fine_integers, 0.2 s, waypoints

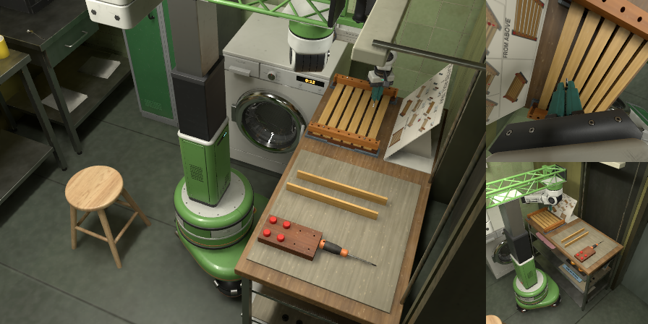R 543 372 1016, 0 0 -100, -85 -53 0, 7. Base. Camera 673 -1287 2311, -28 62 -73, 91 40 -1
54325,37236,101599,27481,-15151,-5,685,0,0,0

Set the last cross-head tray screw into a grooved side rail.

54448,49319,101599,29788,-10133,57,0,1,20,0
